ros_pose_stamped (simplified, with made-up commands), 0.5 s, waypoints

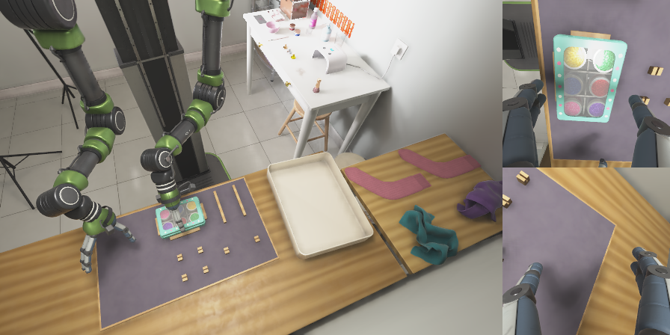R 513 -354 923, 55 -16 -82, 37 -83 41, 126, tips 0 -75 145, 12 74 146, -12 74 146. L 452 -124 888, 1 -1 -100, 100 -9 1, 125, tips 0 73 145, 12 -70 148, -12 -68 148. Base. Camera 894 -72 1751, -48 27 -84, 45 89 3
right_pose: {position: {x: 0.5134, y: -0.3541, z: 0.9227}, orientation: {x: 0.921, y: 0.246, z: 0.257, w: 0.156}}
right_gripper: {position: 0.1261}
right_thumb: {thumb_x: 0.0000, thumb_y: -0.0749, thumb_z: 0.1451}
right_index: {index_x: 0.0115, index_y: 0.0739, index_z: 0.1463}
right_middle: {middle_x: -0.0115, middle_y: 0.0740, middle_z: 0.1463}
left_pose: {position: {x: 0.4517, y: -0.1237, z: 0.8878}, orientation: {x: 0.739, y: 0.673, z: 0.002, w: 0.008}}
left_gripper: {position: 0.1252}
left_thumb: {thumb_x: 0.0000, thumb_y: 0.0731, thumb_z: 0.1453}
left_index: {index_x: 0.0115, index_y: -0.0700, index_z: 0.1477}
left_middle: {middle_x: -0.0115, middle_y: -0.0683, middle_z: 0.1481}
base: {forward: 0.0000, left: 0.0000, turn_left: 0.000}

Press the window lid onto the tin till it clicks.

right_pose: {position: {x: 0.5120, y: -0.3535, z: 0.9233}, orientation: {x: 0.921, y: 0.246, z: 0.258, w: 0.157}}
right_thumb: {thumb_x: 0.0000, thumb_y: -0.0744, thumb_z: 0.1451}
right_index: {index_x: 0.0115, index_y: 0.0733, index_z: 0.1463}
right_middle: {middle_x: -0.0115, middle_y: 0.0739, middle_z: 0.1464}
left_pose: {position: {x: 0.3980, y: -0.0431, z: 0.9388}, orientation: {x: 0.727, y: 0.662, z: 0.031, w: 0.181}}
left_gripper: {position: 0.1261}
left_thumb: {thumb_x: 0.0000, thumb_y: 0.0756, thumb_z: 0.1448}
left_index: {index_x: 0.0115, index_y: -0.0745, index_z: 0.1465}
left_middle: {middle_x: -0.0115, middle_y: -0.0753, middle_z: 0.1466}
base: {forward: -0.0001, left: -0.0002, turn_left: 0.000}
